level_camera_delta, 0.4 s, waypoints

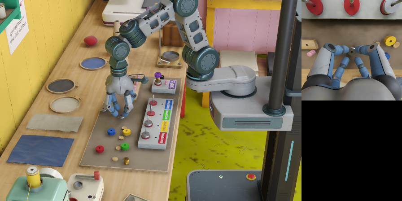R -127 1052 1598, 1 100 0, -79 1 -62, 31, tips 0 -25 157, 25 0 157, 0 25 158, -25 0 158. Base. Camera 1096, -1 54 84, 100 1 0

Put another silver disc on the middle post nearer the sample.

R500512500500500500501t500500501i500500500m500500500r500500500 B500500500
